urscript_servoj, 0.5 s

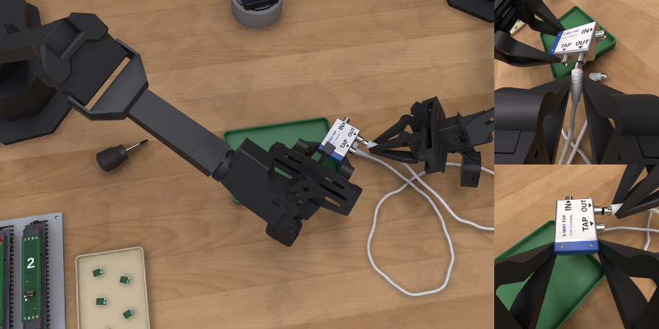R joints 43 48 62 52 76 75, 360 17 55, -50 58 -65, 75 66 2, 44. L joints 31 25 105 69 56 30, 370 97 59, -20 -78 -59, -75 51 -42, 12. Camera 647 -209 863, -36 11 -93, 28 96 0
servoj([0.7426, 0.8299, 1.0798, 0.9066, 1.3268, 1.3011]) # right
rq_move(85) # right
servoj([0.5458, 0.4435, 1.8336, 1.2074, 0.9754, 0.5272]) # left
rq_move(210) # left

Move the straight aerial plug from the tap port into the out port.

servoj([0.7448, 0.8303, 1.0798, 0.9059, 1.3281, 1.2976]) # right
rq_move(101) # right
servoj([0.5528, 0.4332, 1.8576, 1.2210, 0.9641, 0.5104]) # left
rq_move(227) # left
